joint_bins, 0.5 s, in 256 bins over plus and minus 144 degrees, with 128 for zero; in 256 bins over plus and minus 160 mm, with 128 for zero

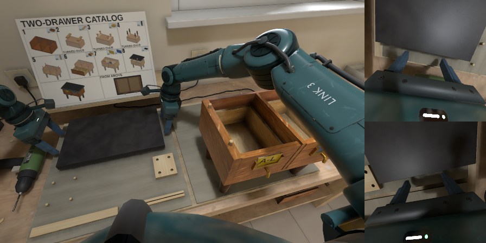R joints 95 7 -132 54 133 -55 -61, 586 -67 60, 0 21 -98, 100 1 0, 80. L joints 80 40 -97 52 108 -72 -82, 583 322 62, 0 -25 -97, -100 0 0, 80. Torso joints 491. Base. Head -14 45. Camera 108 -20 541, 69 -17 -71, -24 -97 0

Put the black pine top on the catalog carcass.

124 128 133 126 122 127 130 185 127 127 127 127 128 130 128 185 128 128 128 128 128 128
